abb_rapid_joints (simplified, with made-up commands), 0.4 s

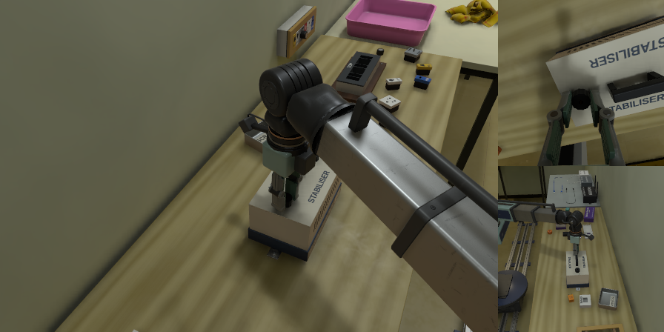R joints 30 99 132 132 0 -99 165, 671 -356 124, 0 0 -100, -25 -97 0, 26. Torso joints 552. Camera 488 101 639, 37 -65 -67, -88 -47 -3
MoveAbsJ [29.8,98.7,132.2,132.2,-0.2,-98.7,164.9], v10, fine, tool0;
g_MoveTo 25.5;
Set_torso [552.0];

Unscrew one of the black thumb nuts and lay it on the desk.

MoveAbsJ [29.8,98.7,132.1,132.1,-0.1,-98.7,142.0], v10, fine, tool0;
g_MoveTo 0.0;
